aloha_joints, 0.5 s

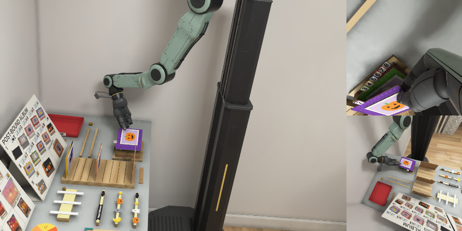R joints 38 19 52 8 -110 48, 366 -127 84, -30 91 -29, -29 -38 -88, 0, tips 18 49 148, 23 64 151, 8 54 76, -13 52 67. Torso joints 822. Base. Camera 326 1595 1071, -10 -88 -46, -99 5 12
[0.664, 0.323, 0.913, 0.145, -1.927, 0.835, 0.00, 0.018, 0.049, 0.148, 0.023, 0.064, 0.151, 0.008, 0.054, 0.076, -0.013, 0.052, 0.067, 0.822, 0.000, 0.000, 0.000]

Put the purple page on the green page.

[0.662, 0.326, 0.899, 0.146, -1.911, 0.834, 0.00, 0.031, 0.079, 0.134, 0.028, 0.033, 0.135, 0.008, 0.054, 0.076, -0.013, 0.052, 0.067, 0.822, 0.000, 0.000, 0.000]
